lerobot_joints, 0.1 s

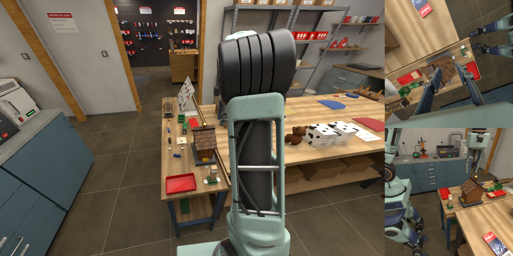R joints -13 24 -30 81 12 79 78, 537 -70 363, -1 0 -100, -100 8 1, 46. Torso joints 450. Base. Camera 6 127 738, 78 -8 -62, -10 -100 0
{"j1.pos": -13.2, "j2.pos": 23.9, "j3.pos": -29.5, "j4.pos": 81.0, "j5.pos": 11.7, "j6.pos": 78.5, "j7.pos": 78.0, "grip.pos": 33, "t1.pos": 450.0, "forward.pos": 0.0, "left.pos": 0.0, "turn_left.pos": 0.0}

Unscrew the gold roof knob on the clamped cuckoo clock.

{"j1.pos": -17.2, "j2.pos": 28.2, "j3.pos": -33.4, "j4.pos": 75.3, "j5.pos": 15.6, "j6.pos": 80.7, "j7.pos": 106.0, "grip.pos": 33, "t1.pos": 450.0, "forward.pos": -0.2, "left.pos": 0.0, "turn_left.pos": 0.0}
